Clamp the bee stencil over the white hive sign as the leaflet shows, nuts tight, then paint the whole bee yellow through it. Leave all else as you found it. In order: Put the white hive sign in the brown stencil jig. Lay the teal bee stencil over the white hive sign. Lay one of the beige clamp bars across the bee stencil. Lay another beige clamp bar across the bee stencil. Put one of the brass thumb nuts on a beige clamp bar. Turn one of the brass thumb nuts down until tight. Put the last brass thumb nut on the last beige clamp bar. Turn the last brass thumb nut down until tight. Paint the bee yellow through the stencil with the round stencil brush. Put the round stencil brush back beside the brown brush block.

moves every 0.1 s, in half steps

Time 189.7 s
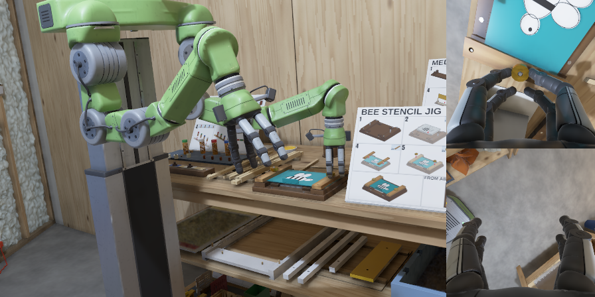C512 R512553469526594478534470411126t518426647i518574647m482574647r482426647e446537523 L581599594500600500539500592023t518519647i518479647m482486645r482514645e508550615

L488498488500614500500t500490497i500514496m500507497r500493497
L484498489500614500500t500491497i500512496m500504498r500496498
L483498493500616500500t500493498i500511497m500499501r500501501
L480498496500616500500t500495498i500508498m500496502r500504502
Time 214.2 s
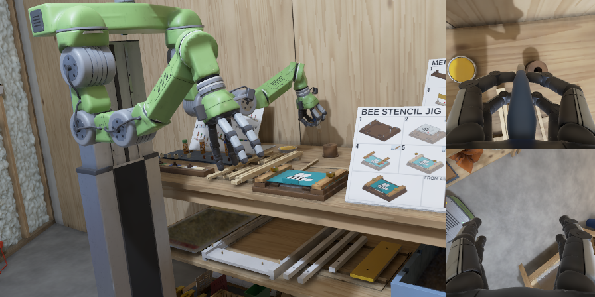C512 R502553478526594478534470411126t518426647i518574647m482574647r482426647e436538532 L591580718531593521567495426012t519514631i518486631m482495629r482505629e510543663

Li502527480 B493500500
Li502527480 B494500499
Li503527480 B496500500
Li503527480
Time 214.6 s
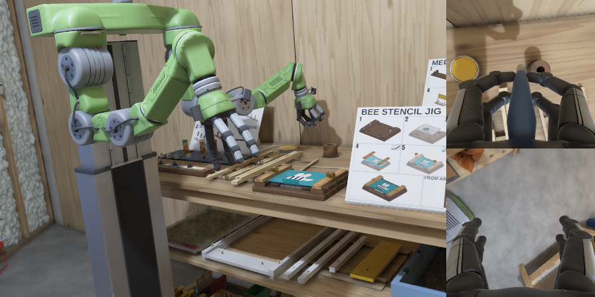C512 R500553480526594478534470411126t518426647i518574647m482574647r482426647e434538534 L589580720531593521566495425012t519514631i518486631m482495629r482505629e509543664

Li503527480 B499500500
Li503527480
Li503527480
Li503527480
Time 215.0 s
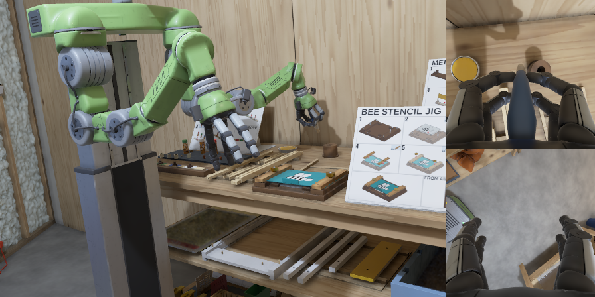C512 R500553480526594478534470411126t518426647i518574647m482574647r482426647e434538534 L589581720531593521566495425012t519514631i518486631m482495629r482505629e508543665

Li503527480
Li503527480
Li503527480
Li503527480
Li503527480
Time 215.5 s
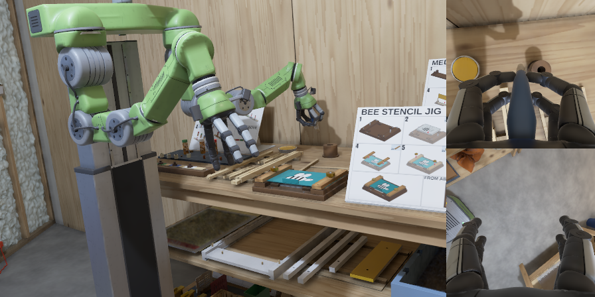C512 R500553480526594478534470411126t518426647i518574647m482574647r482426647e434538534 L589580720531593521566495425012t519514631i518486631m482495629r482505629e508543665

Li503527480
Li503527480
Li503527480
Li503527480
Li503527480
Li503527480
Li503527480
Lr500478482
Lm500522482
Lr500479482
Lm500521482
Lm500520482r500480482
hold
Lm500519482r500481482
Lr500482483
Lm500518483
Lm500517483r500483484
L493500505498494500500m500518484r500482484
L483504515494482501500m500519484r500481485
L468512530487466502500m500520485r500480485
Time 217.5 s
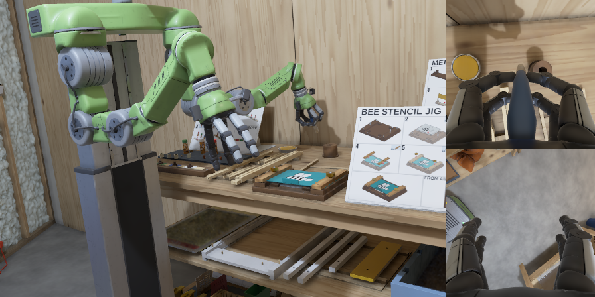C512 R500553480526594478534470411126t518426647i518574647m482574647r482426647e434538534 L588581721529593521570494429012t519514631i518486631m482494627r482505626e508543665

L454520546481452502500m500521485
L444524556479440504500r500479485
L442524560476436508500m500522484
L444524558476436510500
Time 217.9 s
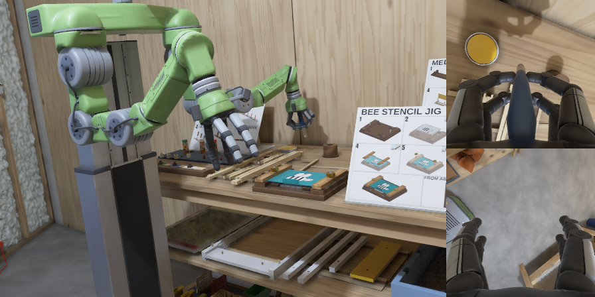C512 R500553480526594478534470411126t518426647i518574647m482574647r482426647e434538534 L577586732519597516592488463012t519514631i518486631m482495628r482505627e509541672

L446522559477436512500r500478484
L447522555479438512500m500522483
L449520551481444513500
L457522543484454511500i504527480m500523483r500477483
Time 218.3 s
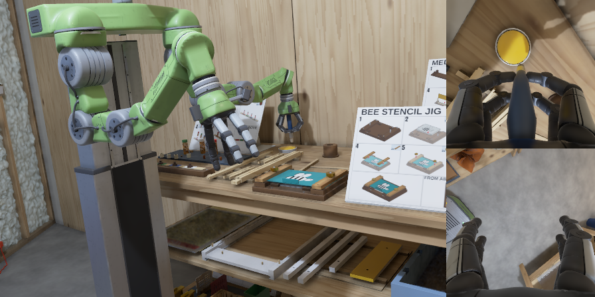C512 R500553480526594478534470411126t518426647i518574647m482574647r482426647e434538534 L567592743505600505600495508012t519514631i518486631m482495628r482505628e511534684

L470524531488468508500i504527480
L483528515495482505500i504527480
L493526505i504527480m500523482
L496518499i504527480
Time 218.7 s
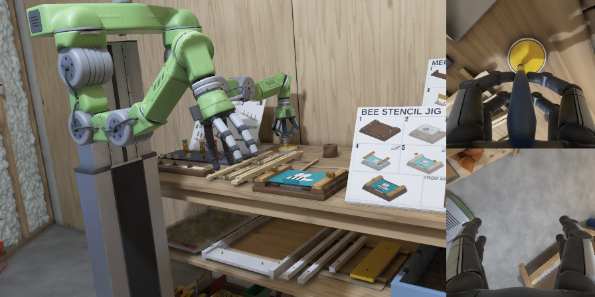C512 R500553480526594478534470411126t518426647i518574647m482574647r482426647e434538534 L563598748500600500597500524012t519514631i518486631m482495629r482505629e512532689

L498508498i504527480
Li504527480
Lt499482487i504527480
Li505527480
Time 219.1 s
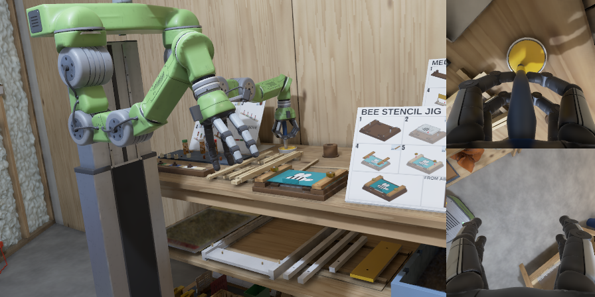C512 R500553480526594478534470411126t518426647i518574647m482574647r482426647e434538534 L563599747500600500597500524012t518514631i518486631m482495629r482505629e512533689

Li505527480
L496500499i505527480
Lt502481488i504527480
Li504527480
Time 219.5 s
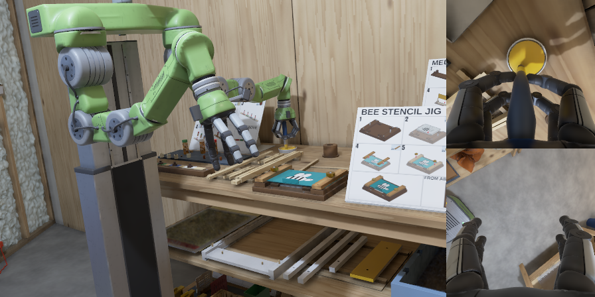C512 R500553480526594478534470411126t518426647i518574647m482574647r482426647e434538534 L563599747500600501597500524012t516514631i518486631m482495629r482505629e512533689

Li504527480
Lt501482487i504527480
Li504527480
L496492499i504527480
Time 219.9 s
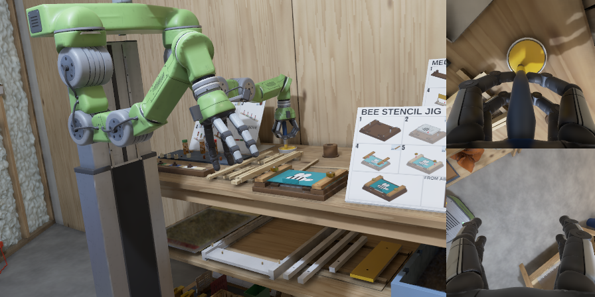C512 R500553480526594478534470411126t518426647i518574647m482574647r482426647e434538534 L563599747500600501597500523012t518514631i518486631m482495629r482505629e512533689

L497472495500498500500i504527480
L498454477503496496500i504528480
L499446441508492489500i504528480
L495452409511488486500i504528479
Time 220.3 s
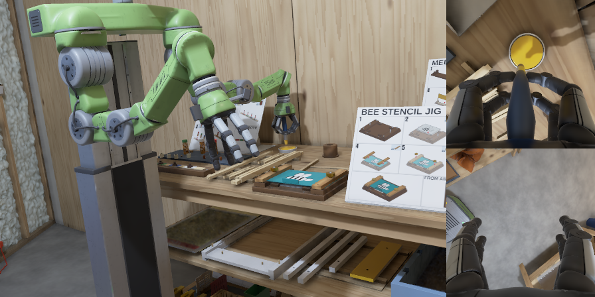C512 R500553480526594478534470411126t518426647i518574647m482574647r482426647e434538534 L563592742503600503596496526012t518514631i518486631m482495629r482505629e509536683

L492454393511486484500i504528479
L493464387509484485500i504528479
L495476387507484487500i504528479
L497488387502484488500i504528479
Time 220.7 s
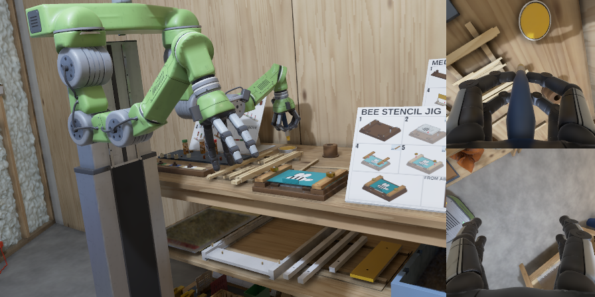C512 R499553480526594478534470411126t518426647i518574647m482574647r482426647e434538534 L562584720514598513592482536012t518514631i518486631m482495629r482505629e499547664

L498494385498484489500i504528479
L498498385494484491500i504528479
L498500385491484494500i504528479
L500500384490484498500i504528479
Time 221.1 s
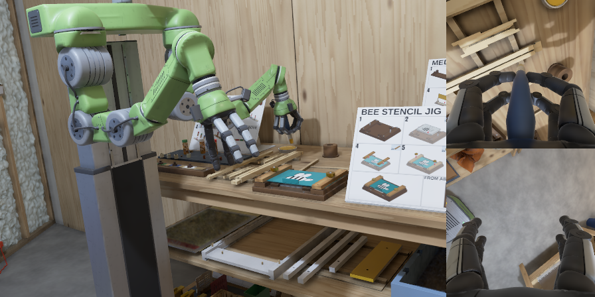C512 R500553480526594478534470411126t518426647i518574647m482574647r482426647e434538534 L562584697519597513586477546012t518514631i518486631m482495629r482505629e490553651

L504498385490484500500i504528479
L508500385487484502500i504528479
L512500386487484504500i504528479
L512500386487484506500i504528479
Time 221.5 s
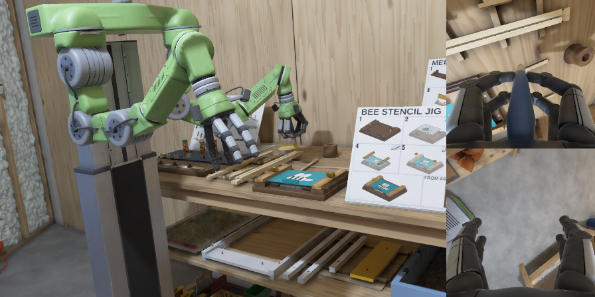C512 R499553480526594478534470411126t518426647i518574647m482574647r482426647e434538534 L563584673517598508580481558012t518514631i518486631m482495629r482505629e487554643

L510498386487484506500i504528479
L506500385489484504500i504528479
L500502384491484504500i504528479
L494506385493484507500i504528479
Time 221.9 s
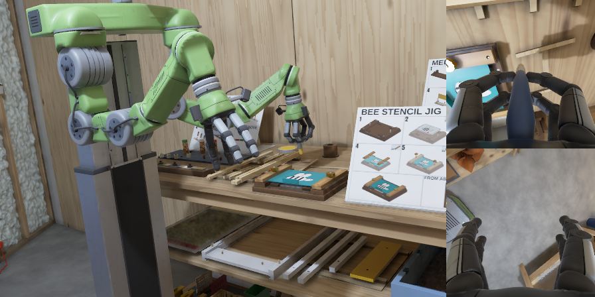C512 R500553480526594478534470411126t518426647i518574647m482574647r482426647e434538534 L565584649513599504573488567012t518514631i518486631m482495629r482505629e487555638

L489512388494484511500i504528479
L487518389495484515500i504528479
L486522395495486517500i504528479
L486526414497488516500i505528479
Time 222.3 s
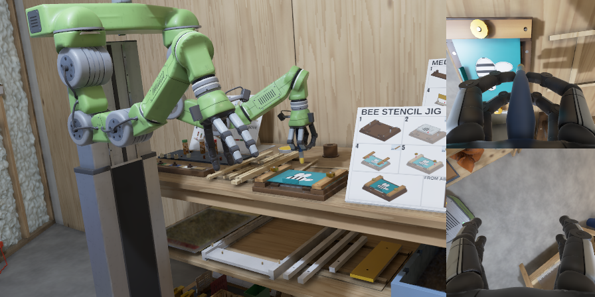C512 R499553480526594478534470411126t518426647i518574647m482574647r482426647e434538534 L562588627503600502565496576012t518514631i518486631m482495629r482505629e489554633

L490530447498492510500i505528479
L494524476i505528479
L495512493i505528479
L496502499498500500500i505528479
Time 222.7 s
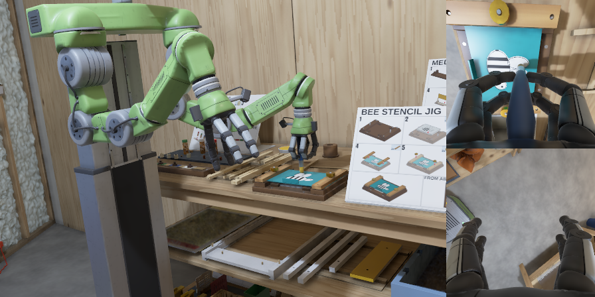C512 R500553480526594478534470411126t518426647i518574647m482574647r482426647e434538534 L561593619499600502563499578012t518514631i518486631m482495629r482505629e490556631

Li505528479e491454504
Li505528479e491454502
Li505528479
Li505528479
L498500502i505528479
